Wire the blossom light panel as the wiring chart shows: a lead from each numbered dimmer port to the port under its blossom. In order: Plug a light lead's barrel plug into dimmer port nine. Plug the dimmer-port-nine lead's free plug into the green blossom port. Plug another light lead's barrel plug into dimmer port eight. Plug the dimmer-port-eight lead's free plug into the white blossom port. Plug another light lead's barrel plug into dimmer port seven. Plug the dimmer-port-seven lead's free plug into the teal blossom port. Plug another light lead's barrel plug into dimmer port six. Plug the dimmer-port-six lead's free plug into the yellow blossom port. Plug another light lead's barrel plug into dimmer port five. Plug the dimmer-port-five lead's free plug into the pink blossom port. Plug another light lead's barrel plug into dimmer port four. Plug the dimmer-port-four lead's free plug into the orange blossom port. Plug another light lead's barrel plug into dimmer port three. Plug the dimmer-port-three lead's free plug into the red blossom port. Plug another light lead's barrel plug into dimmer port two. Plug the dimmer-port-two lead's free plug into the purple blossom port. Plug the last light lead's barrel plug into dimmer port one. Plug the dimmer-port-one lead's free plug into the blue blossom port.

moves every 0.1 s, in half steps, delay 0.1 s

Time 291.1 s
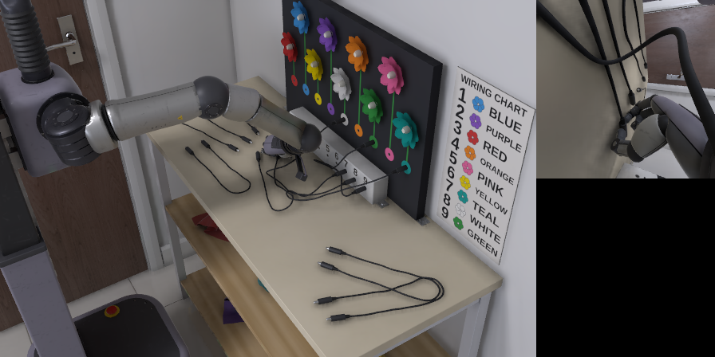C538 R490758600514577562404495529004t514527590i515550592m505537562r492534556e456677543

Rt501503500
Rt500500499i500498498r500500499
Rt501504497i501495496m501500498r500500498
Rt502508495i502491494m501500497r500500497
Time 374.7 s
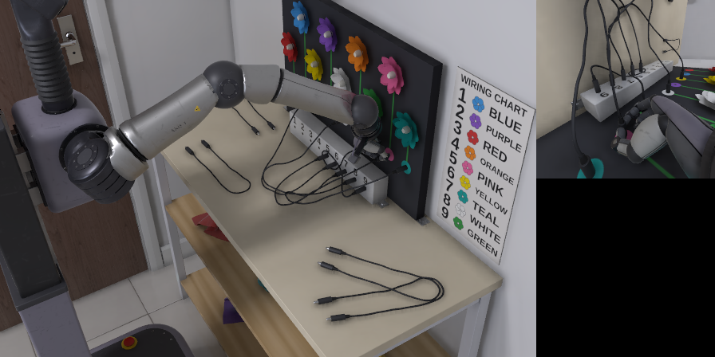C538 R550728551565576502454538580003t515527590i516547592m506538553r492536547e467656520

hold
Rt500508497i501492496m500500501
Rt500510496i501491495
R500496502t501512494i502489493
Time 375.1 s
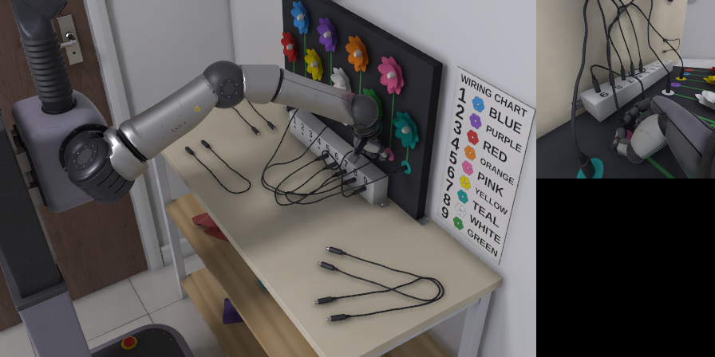C538 R550728551565576502454537580003t514527590i515547592m506538553r492536547e467656520

R504496501t501514493i503487491
R506496501t501516492i503485490m500500499
R510496501t502517491i504484489
R510498503t502519489i504482487
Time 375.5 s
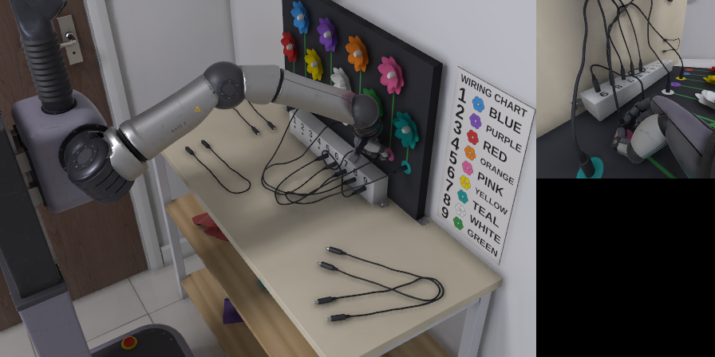C538 R551727551565576502454537580002t514528590i516547592m506538553r492536547e468657520

R512500502t502520488i504482486
R513500504
R513500506
R513498508
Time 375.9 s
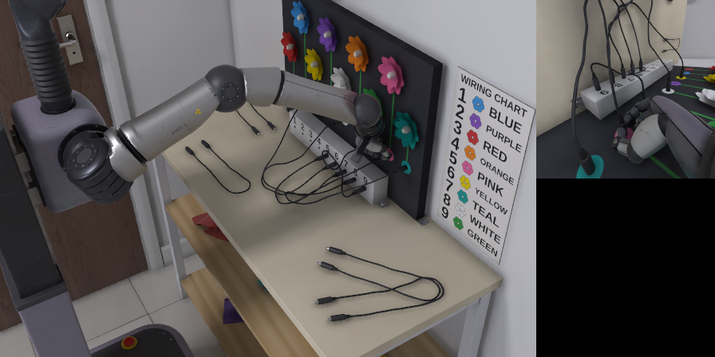C538 R551728551564576502454537580002t515528590i516548592m506538553r492536547e469659520

R515498510
R515496510
R515496508
R513494504
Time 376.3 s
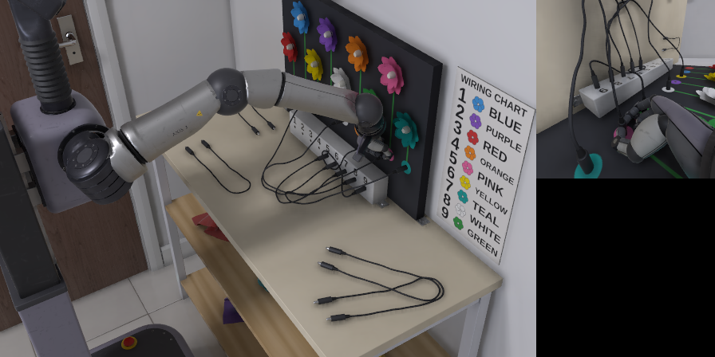C538 R552728552564577502454537580002t516528590i516548592m506538553r492536547e469661520

R512494502
R514496502
hold
hold
R513496504
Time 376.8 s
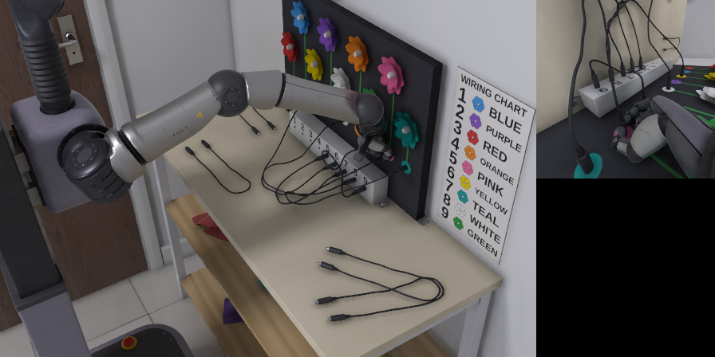C538 R553728552564576502453537580002t516528590i516548592m506538553r492536547e469662520

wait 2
R504498503
R498498502
R494498501500502500500
R492498499
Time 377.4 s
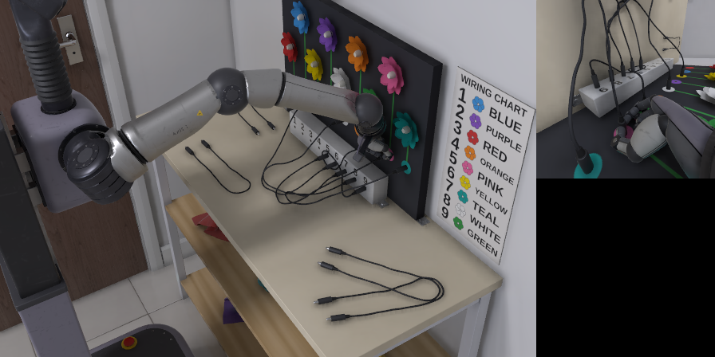C538 R553728552565576502454538580002t516528590i516548592m506538553r492536547e469660521

hold
Rt502517490i504483488
Rt502515491i503485490
Rt502517490i504483489
Rt502518489i504482487
Rt502519488i504481486
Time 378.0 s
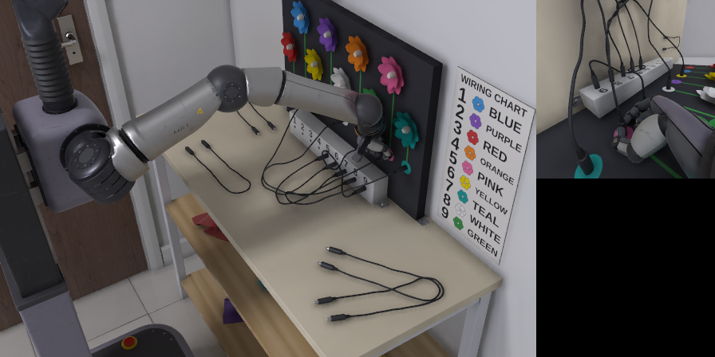C538 R552728552565576501454537581002t515528591i515548592m506538553r492536547e468659521

hold
hold
Rt501511495i502490494
Rt500500499i500499500
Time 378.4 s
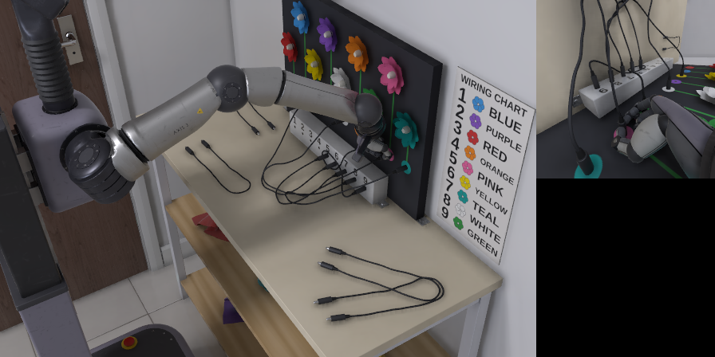C538 R552728552565576501454537581002t515528591i516548593m506538553r492536547e468659521

Rt500498500i499502500
Rt500497500i499503500
Rt500496500i499504499
Rt500493501i499509499m500499502r500499502
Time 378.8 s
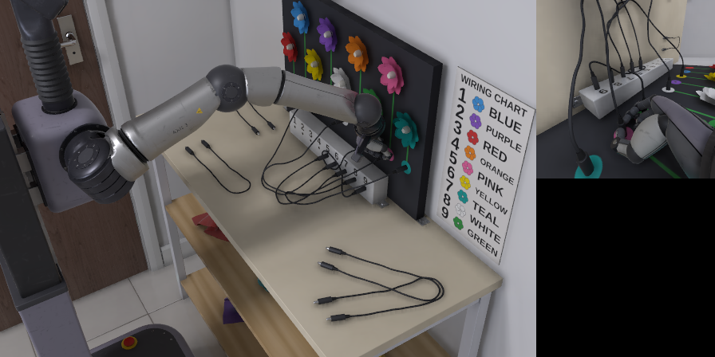C538 R552728552565576501454537581006t515525591i516550593m506538553r492536547e468659521

Rt500496500i499507499m500499506r500499504
Rm500499507r500499504
Rr500499505
Rm500500504r500499504
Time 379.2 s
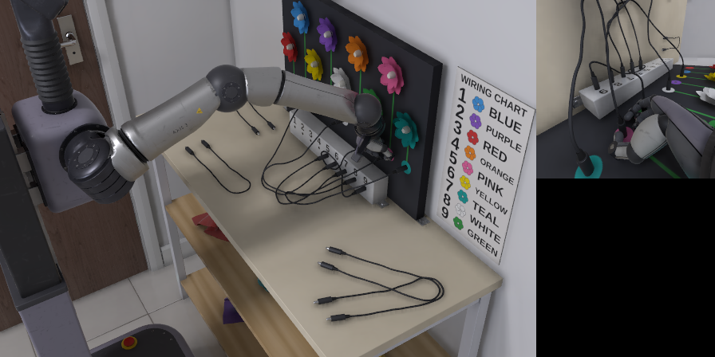C538 R552728552565576501454537581013t515521591i515557592m506536559r492535551e468659521

Rr500499503
Rr500500502
R496494503
R496490503
